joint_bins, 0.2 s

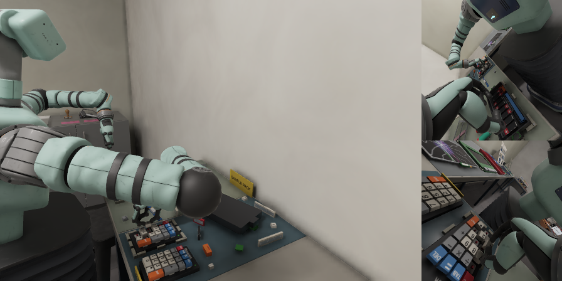R joints 67 65 -68 121 145 -107 -68, 314 -194 836, 0 0 -100, -98 21 0, 5, tips 15 26 90, 15 50 92, 5 37 55. L joints 56 86 -39 128 141 -77 -25, 361 198 955, 0 0 -100, 14 99 0, 17, tips 14 -19 91, 14 -60 92, 5 -37 62. Torso joints 197. Base. Camera 22 -784 1297, 64 71 -30, 75 -67 2

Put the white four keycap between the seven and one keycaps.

128 127 128 127 128 128 128 0 128 128 128 128 128 128 128 128 128 128 128 128 128 128 128 128 54 128 128 128 128 128 128 128 128 128 128 128 128 128
